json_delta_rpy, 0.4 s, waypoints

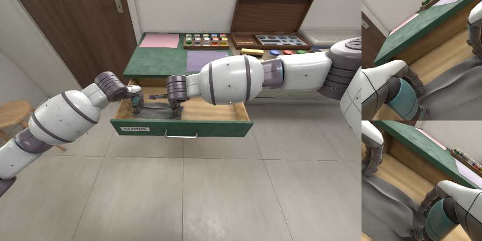R 747 37 699, 1 0 -100, 100 0 1, 33, tips 21 31 153, 30 85 155, 6 85 154. L 759 237 697, 1 0 -100, -100 0 -1, 33, tips 21 -31 153, 30 -85 155, 6 -85 154. Base. Camera 252 1 1224, 62 1 -79, 2 -100 0

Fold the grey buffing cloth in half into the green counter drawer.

{"right": {"position": {"x": -0.1, "y": 0.0, "z": -2.3}, "thumb": {"thumb_x": -0.2, "thumb_y": -0.2, "thumb_z": 0.3}, "index": {"index_x": 0.0, "index_y": 0.1, "index_z": 0.0}, "middle": {"middle_x": -1.0, "middle_y": 0.0, "middle_z": 0.0}}, "left": {"position": {"x": 0.1, "y": 0.0, "z": -3.4}, "thumb": {"thumb_x": 0.1, "thumb_y": 0.3, "thumb_z": 0.1}, "index": {"index_x": 0.0, "index_y": -0.6, "index_z": -0.4}, "middle": {"middle_x": 0.0, "middle_y": 0.2, "middle_z": -0.4}}, "base": {"forward": 0.1, "left": 0.0, "turn_left": 0.0}}
